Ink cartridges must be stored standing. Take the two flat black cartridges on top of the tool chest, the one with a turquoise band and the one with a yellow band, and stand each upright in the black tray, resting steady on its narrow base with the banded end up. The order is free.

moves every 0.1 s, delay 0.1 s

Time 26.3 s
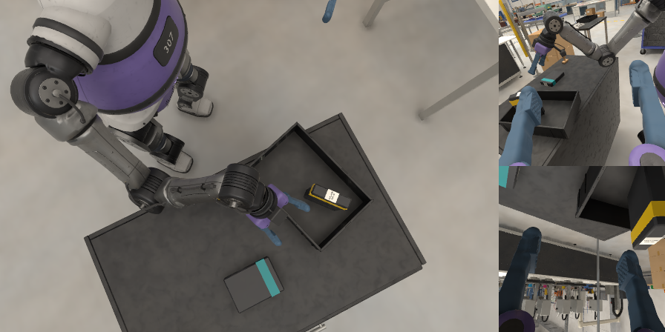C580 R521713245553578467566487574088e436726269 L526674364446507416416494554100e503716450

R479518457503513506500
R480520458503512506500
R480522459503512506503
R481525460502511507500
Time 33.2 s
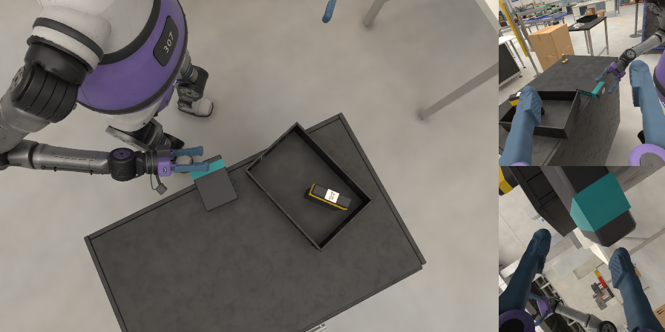C580 R465749295595529511471571564069e334720297 L526674364446507416416494554100e503716450

R489509499483506496500
R489508498483507497500
R490506497483508497500
R491506497483508496500
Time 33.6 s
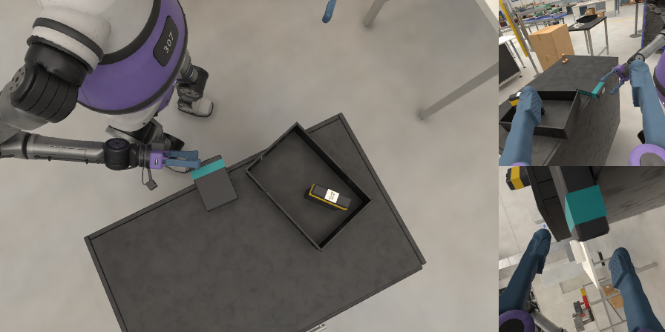C580 R460753294597524495480587545069e330716302 L526674364446507416416494554100e503716450

R491506496484509496500
R492504496485509496500
R494502495485510495500e502504517
R494502494485510495500
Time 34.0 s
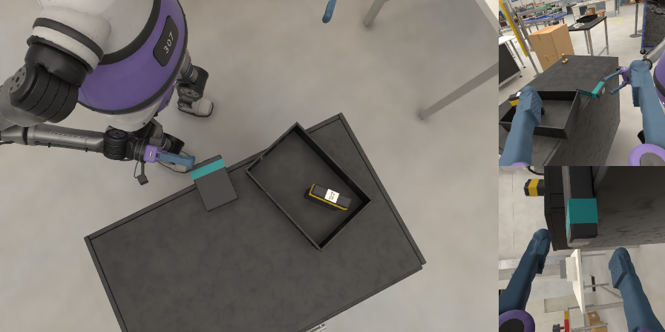C580 R456755293596515477490597524069e329716311 L526674364446507416416494554100e503716450

R494502493486510496500
R496501494489508496500
R499500496492505497500
R500499497496503499500
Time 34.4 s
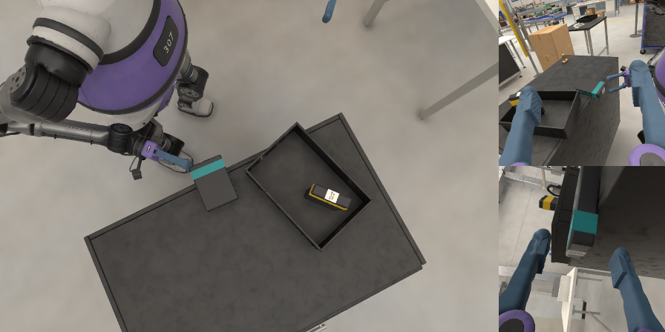C580 R454756290592502462499600504069e331718318 L526674364446507416416494554100e503716450

hold
R500500500
hold
R501501500500500500496
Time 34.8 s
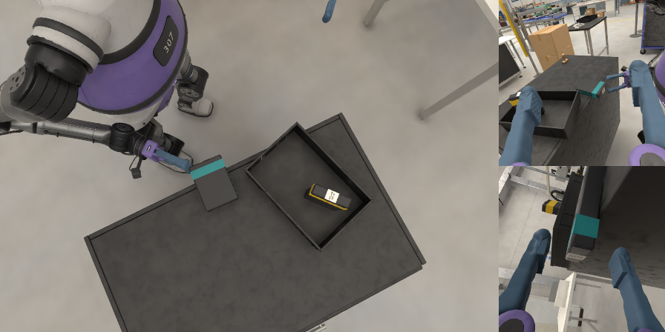C580 R454755289591500459500600500069e332719320 L526674364446507416416494554100e503716450

R507500499
R513500499500500500494
R517500499
R520500498500500500496
